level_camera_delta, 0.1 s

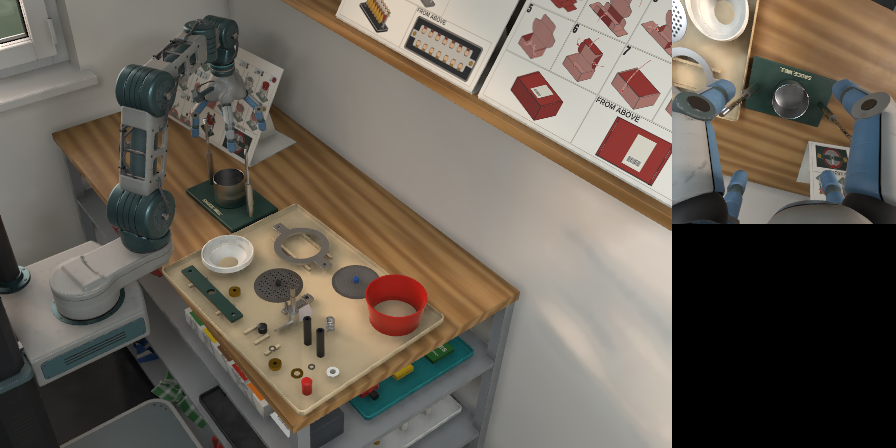R -267 1018 1649, 0 100 0, -19 0 98, 150, tips 0 -84 157, 84 0 158, 0 85 157, -85 0 158. Base. Camera 1263, 0 63 78, 100 -1 0

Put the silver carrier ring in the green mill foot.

R525494492500518500501t500500500i500500500m500500500r500500500 B500500500
